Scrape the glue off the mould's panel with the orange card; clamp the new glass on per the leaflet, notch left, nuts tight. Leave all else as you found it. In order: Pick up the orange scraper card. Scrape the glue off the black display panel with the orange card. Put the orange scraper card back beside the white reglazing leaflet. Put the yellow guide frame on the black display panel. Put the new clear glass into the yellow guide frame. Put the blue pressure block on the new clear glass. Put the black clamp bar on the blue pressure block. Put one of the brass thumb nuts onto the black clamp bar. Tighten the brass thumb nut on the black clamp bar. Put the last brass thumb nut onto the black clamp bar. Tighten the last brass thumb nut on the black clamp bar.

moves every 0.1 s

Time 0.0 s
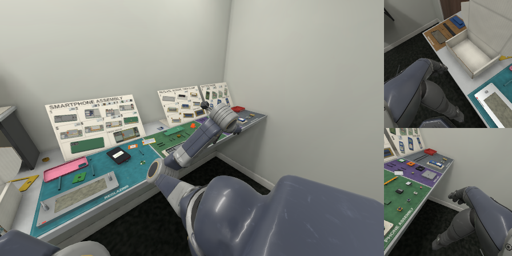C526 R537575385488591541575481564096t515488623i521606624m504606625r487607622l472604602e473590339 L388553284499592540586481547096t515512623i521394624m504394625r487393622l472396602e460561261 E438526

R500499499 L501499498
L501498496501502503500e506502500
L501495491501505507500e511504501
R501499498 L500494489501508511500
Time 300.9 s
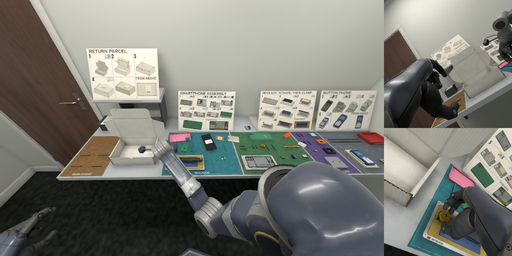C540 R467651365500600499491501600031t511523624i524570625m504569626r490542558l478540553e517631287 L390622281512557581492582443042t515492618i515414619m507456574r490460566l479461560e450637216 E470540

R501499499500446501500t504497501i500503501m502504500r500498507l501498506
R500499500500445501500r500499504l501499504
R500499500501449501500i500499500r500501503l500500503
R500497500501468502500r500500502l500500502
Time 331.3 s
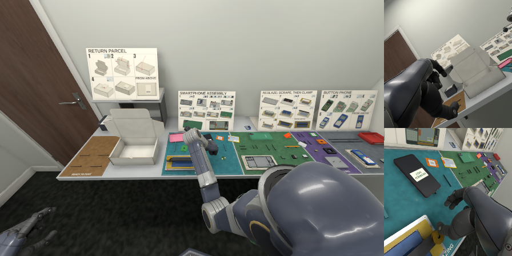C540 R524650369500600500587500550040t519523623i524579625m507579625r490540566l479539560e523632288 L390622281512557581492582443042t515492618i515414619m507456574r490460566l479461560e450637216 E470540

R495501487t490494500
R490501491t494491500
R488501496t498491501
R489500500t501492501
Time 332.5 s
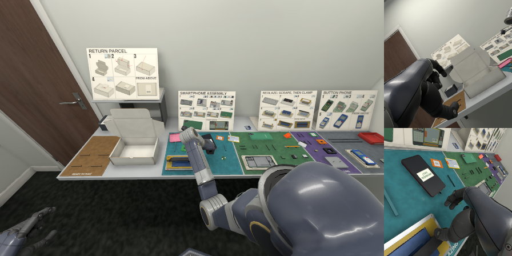C540 R520651372500600500586500551054t521509624i524579625m507579625r490540566l479539560e522631290 L390622281512557581492582443042t515492618i515414619m507456574r490460566l479461560e450637216 E470540

R512499494t496508500
R509500490t494507500
R506501486t491504500
R501501485t489499500
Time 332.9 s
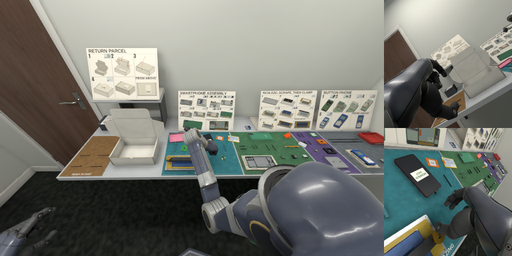C540 R523650369500600501587500550041t524523624i524579625m507579625r490540566l479539560e523632288 L390622281512557581492582443042t515492618i515414619m507456574r490460566l479461560e450637216 E470540

R496502486t487494500
R491502490t489489500
R487501495t493487500
R487500500t498486501
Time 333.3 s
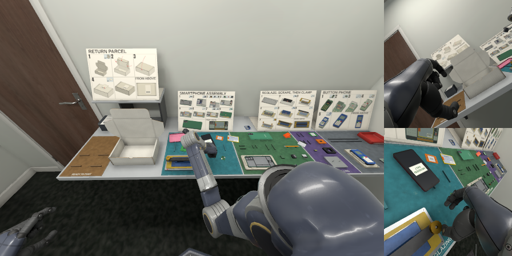C540 R521651366500600500586500550043t508520623i524579625m507579625r490540566l479539560e523633286 L390622281512557581492582443042t515492618i515414619m507456574r490460566l479461560e449637217 E470540

R489499504t502489501
R491495503t506492501
R494490500t508497501
R498491498t506502500
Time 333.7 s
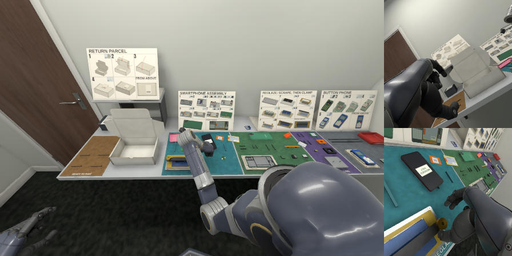C540 R517649367500600500586500551055t512508624i524579625m507579625r490540566l479539560e522632288 L390622281512557581492582443042t515492618i515414619m507456574r490460566l479461560e450637216 E470540

Rt503505500
Rt501505500
hold
R500500499t500503500i500498500m500498500
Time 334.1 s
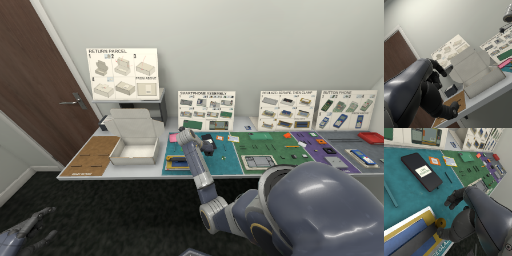C540 R517648367500600500586500551050t515513624i524579625m507579625r490540566l479539560e521632289 L390622281512557581492582443042t515492618i515414619m507456574r490460566l479461560e450637216 E470540

R495500496t500505500i500496500m500495500
R489499493500499500500i500495500
R491499494500484500500t500504500i500496500m500495500
R497500497500466500500t500504500i500496500
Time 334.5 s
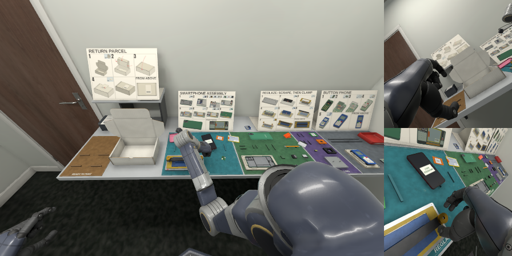C540 R514648365500600500581500559041t515518624i524574625m507574625r490540566l479539560e523632286 L390622281512557581492582443042t515492618i515414619m507456574r490460566l479461560e450637216 E470540

R501500498500456500500t500504500
R502499499500454501500t500505499m500497499l500500499
R501499499500454501500t500501500m500499500l500501500
R501500500501455501500t500505499i500498500m500498499l500500499
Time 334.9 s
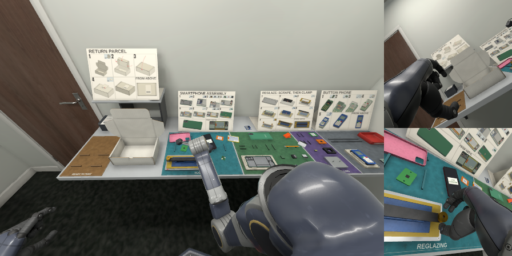C540 R513648365500600499526501597033t515523624i524571625m507570625r490540566l479539559e532636277 L390622281512557581492582443042t515492618i515414619m507456574r490460566l479461560e449637217 E470540

R501500500501465500500t500499501i500500501m500501501l500500501
R501500500501477500500l500500501
R500501499500483501500i500501500l500500501
R501502499500485501500l500500499
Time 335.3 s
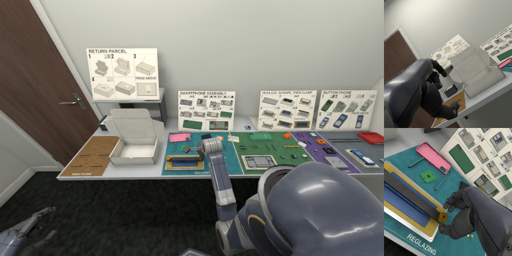C540 R513648365500600500485500599034t515522625i524571626m507571626r490540566l479539560e534637275 L390622281512557581492582443042t515492618i515414619m507456574r490460566l479461560e449637216 E470540

R501502499500485500500l500500499
R501501499500485500500
R501500500500485500500
R501501500500485500500
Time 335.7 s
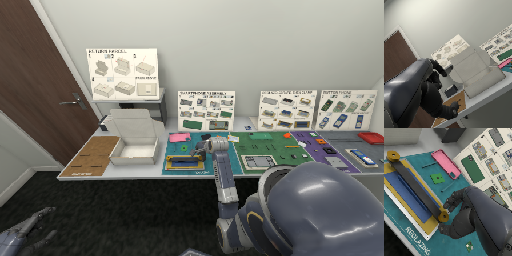C540 R513649365500600500462500593035t515522625i524571625m507571626r490540566l479539559e534637276 L390622281512557581492582443042t515492618i515414619m507456574r490460566l479461560e449637216 E470540

R500501499500485500500
R500501499500485500500
R501501499500485501500
R501501499500485501500
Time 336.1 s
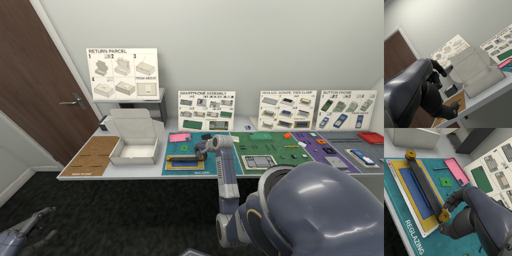C540 R513649365500600500442500581035t515522625i524571625m507571626r490540566l479539559e534636279 L390622281512557581492582443042t515492618i515414619m507456574r490460566l479461560e450637216 E470540

R501501499500485500500
R500501499500485500500
R500501499500485500500
R501502499500485500500
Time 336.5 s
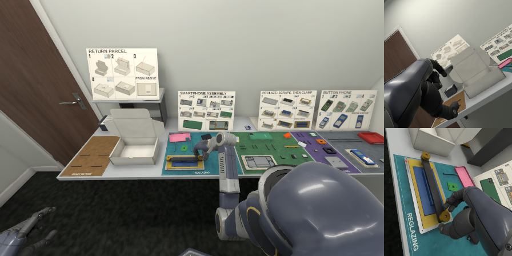C540 R513650365500600500425500566035t515522625i524571625m507571626r490540566l479539559e534635283 L390622281512557581492582443042t515492618i515414619m507456574r490460566l479461560e449637216 E470540

R501501500500485500500
R501501499500485500500
R500500499500490500500
hold
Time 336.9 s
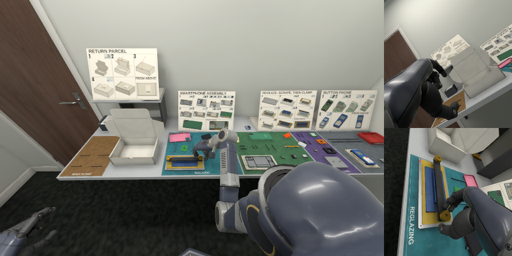C540 R513651365500600500413500549035t515522625i524571625m507571626r490540566l479539559e534634287 L390622281512557581492582443042t515492618i515414619m507456574r490460566l479461560e449637216 E470540

hold
R501499499t500505500i500498500m500497500
Rt500507500i500495500m500494500
Rt500507500m500494500
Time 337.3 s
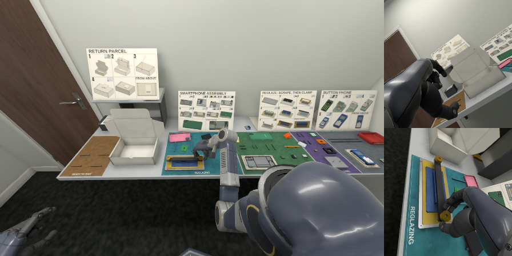C540 R513651365500600500413500549025t515527625i524568625m507567626r490540566l479539559e534634288 L390622281512557581492582443042t515492618i515414619m507456574r490460566l479461560e450637216 E470540

Rt500506500i500495500m500494500
Rt500506500i500495500m500494500
Rt500500499i500495500m500499499
Ri500497500
